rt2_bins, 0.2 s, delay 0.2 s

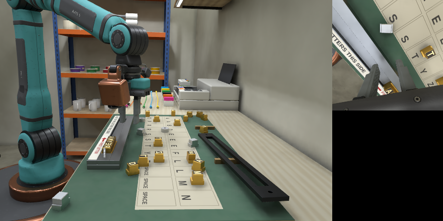R 537 -200 78, 0 -1 -100, 100 -9 0, 32. Camera 777 -855 263, -19 96 -22, 98 20 3

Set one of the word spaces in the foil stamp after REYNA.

0 130 135 123 128 128 125 181
